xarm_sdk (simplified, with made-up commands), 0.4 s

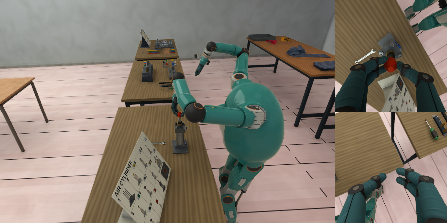R 326 -421 337, 41 -9 -91, -18 -98 1, 21, tips 0 -19 145, 12 19 146, -12 18 147. L 409 92 261, -3 -2 -100, -87 49 2, 17, tips 0 18 146, 12 -15 146, -12 -16 147. Base. Camera 286 1203 940, 15 -85 -51, -99 -15 -3
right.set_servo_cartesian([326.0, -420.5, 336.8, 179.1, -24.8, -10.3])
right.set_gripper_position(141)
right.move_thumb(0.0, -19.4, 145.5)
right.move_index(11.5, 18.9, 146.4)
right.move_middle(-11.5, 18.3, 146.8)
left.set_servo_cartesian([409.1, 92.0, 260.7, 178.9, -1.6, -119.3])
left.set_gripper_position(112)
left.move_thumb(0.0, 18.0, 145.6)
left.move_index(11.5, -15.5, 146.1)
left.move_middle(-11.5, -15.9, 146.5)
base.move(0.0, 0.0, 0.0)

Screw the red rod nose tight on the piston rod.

right.set_servo_cartesian([325.8, -420.6, 336.4, 179.2, -24.8, -10.3])
right.move_thumb(0.0, -19.5, 145.5)
right.move_index(11.5, 18.8, 146.4)
left.set_servo_cartesian([409.5, 91.9, 264.3, 178.7, -1.3, -107.8])
left.set_gripper_position(169)
left.move_thumb(0.0, 22.8, 145.3)
left.move_index(11.5, -20.6, 145.7)
left.move_middle(-11.5, -21.1, 146.0)
base.move(0.1, -0.1, 0.0)
